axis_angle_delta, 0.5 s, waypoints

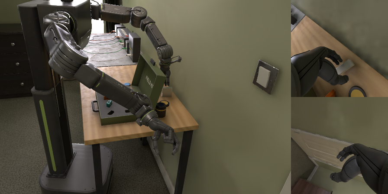R 541 -551 921, 8 -82 -57, 100 8 1, 44, tips 12 11 105, 20 68 105, 6 67 106, -9 34 55, -18 32 49. L 571 66 884, 15 -41 -90, 8 -90 42, 39, tips 13 -13 104, 20 -65 105, 5 -66 106, -8 -34 55, -18 -33 50. Base. Camera 477 -1175 1485, -2 87 -49, 100 5 4

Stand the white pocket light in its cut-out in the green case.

right position: 0.0 0.0 0.0; rotation: -0.71 -0.69 -0.15 0.1; thumb: 0.0 0.0 0.0; index: 0.0 0.1 0.0; middle: 0.0 0.1 0.0; ring: 0.0 0.0 -0.1; little: 0.1 0.0 0.0
left position: -0.8 0.3 -0.7; rotation: 0.13 -0.14 -0.98 0.9; gripper: 4.0; thumb: 0.0 0.0 0.0; index: 0.0 0.0 0.0; middle: 0.0 0.0 -0.1; ring: 0.0 0.0 0.0; little: 0.1 0.0 0.0
base: 0.0 0.0 0.0
